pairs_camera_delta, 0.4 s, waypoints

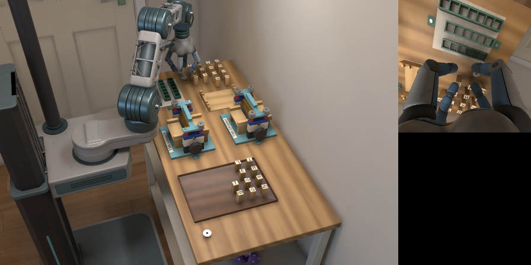R -69 -269 1839, -1 74 67, 16 -66 73, 49, tips 0 -34 158, 34 0 158, 0 34 157, -34 0 157. Base. Camera 1141, 0 -74 -68

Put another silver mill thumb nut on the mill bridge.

position x=+4 y=-22 z=+53 rotation rx=+0.5 ry=-23.2 rz=-21.1 grip=-1 thumb thumb_x=+0 thumb_y=+0 thumb_z=+0 index index_x=+0 index_y=+0 index_z=+0 middle middle_x=+0 middle_y=+0 middle_z=+0 ring ring_x=+0 ring_y=+0 ring_z=+0 | base forward=+0 left=+0 turn_left=+0.0
